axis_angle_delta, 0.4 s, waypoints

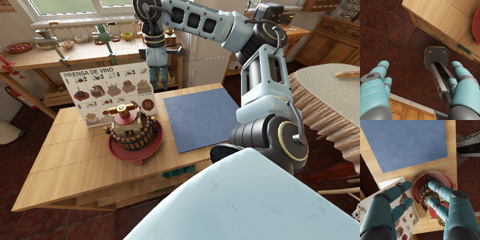R 445 -276 307, 0 0 -100, -74 67 0, 30, tips 19 -23 131, 19 23 131, -19 23 131, -19 -23 131. L 328 307 344, 0 0 -100, 0 -100 0, 112, tips 19 66 131, 19 -66 131, -19 -66 131, -19 66 131. Base. Head -44 52. Camera 107 -52 584, 44 -43 -79, -69 -72 0

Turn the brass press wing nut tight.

done
